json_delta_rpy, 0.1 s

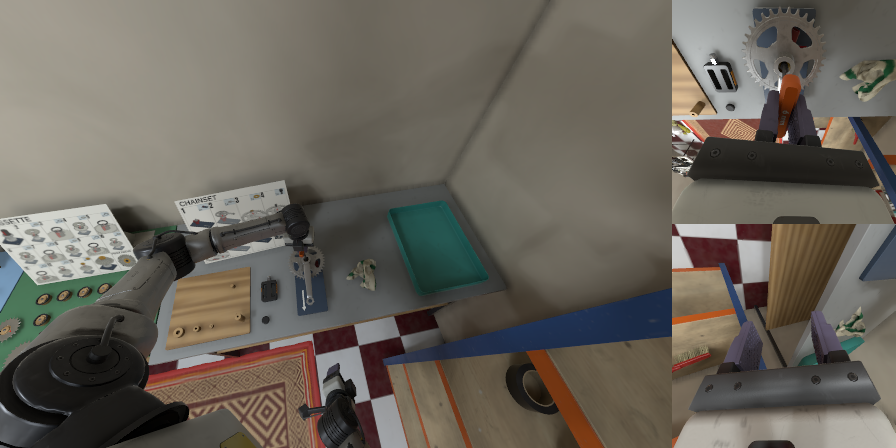R 205 18 90, 41 24 -88, 34 86 39, 60. L 452 357 214, 0 0 -100, 57 -82 0, 15. Base. Head 35 57. Camera 217 40 948, 44 31 -84, 58 -81 0

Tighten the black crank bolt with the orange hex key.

{"left": {"position": {"x": -0.5, "y": -0.3, "z": 4.0}, "rotation": {"roll": -0.1, "pitch": 0.2, "yaw": 0.9}, "grip": 0.00}}
